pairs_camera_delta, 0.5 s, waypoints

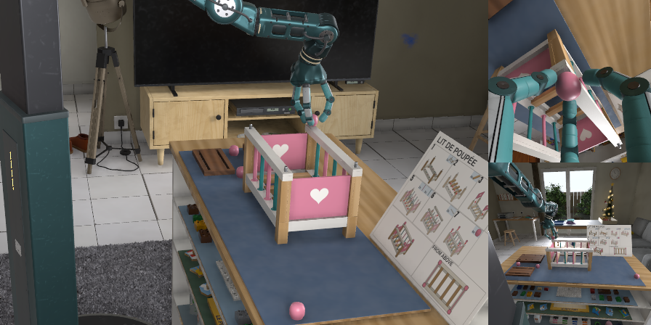R 182 -118 1934, 12 97 21, 69 7 -72, 36, tips 0 -26 153, 22 13 152, -23 13 153. Base. Camera 795, 4 -93 -36

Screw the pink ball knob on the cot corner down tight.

position x=-1 y=-1 z=+0 rotation rx=+2.7 ry=-60.1 rz=-23.1 grip=+1 thumb thumb_x=+0 thumb_y=+0 thumb_z=+0 index index_x=+0 index_y=+0 index_z=+0 middle middle_x=+0 middle_y=+0 middle_z=+0 | base forward=+0 left=+0 turn_left=+0.0
